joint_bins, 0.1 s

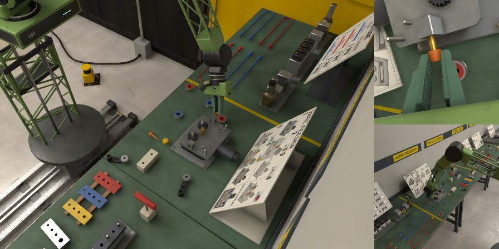R joints -14 64 91 107 -33 0, 994 98 69, 34 -45 -83, -91 7 -41, 14. Torso joints 870. Base. Camera 1310 -701 1040, -32 55 -77, 86 51 1

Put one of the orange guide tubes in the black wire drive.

129 128 129 126 129 129 0 128 128 128 128
